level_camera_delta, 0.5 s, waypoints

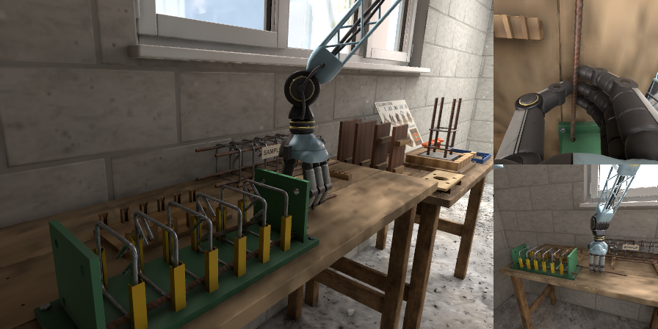R 141 304 793, 4 100 -4, 71 -5 -70, 6, tips 0 -17 176, 30 13 178, 0 13 178, -30 13 178. Camera 318, 0 25 97, 100 -2 0

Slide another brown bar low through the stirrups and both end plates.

R485495485489500490494t500520491i500490496m500490496r500490496
